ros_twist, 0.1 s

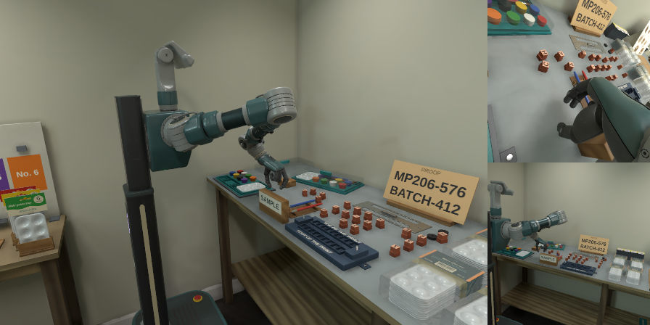R 435 -154 70, 0 1 -100, 68 -73 -1, 37, tips 15 23 124, 23 76 126, 6 74 125, -10 40 66, -21 39 59. Base. Camera -199 -1186 488, 42 87 -25, 90 -44 -4

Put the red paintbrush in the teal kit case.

twist: {linear: {x: 0.042, y: -0.261, z: -0.003}, angular: {x: 0.04, y: 0.01, z: -1.22}}
gripper: {position: 0.024}
thumb: {thumb_x: 0.005, thumb_y: -0.012, thumb_z: 0.000}
index: {index_x: 0.000, index_y: 0.017, index_z: 0.000}
middle: {middle_x: 0.005, middle_y: 0.020, middle_z: 0.000}
ring: {ring_x: 0.000, ring_y: 0.000, ring_z: 0.000}
little: {little_x: 0.000, little_y: 0.000, little_z: 0.000}
cmd_vel: {linear: {x: 0.000, y: 0.000}, angular: {z: 0.00}}
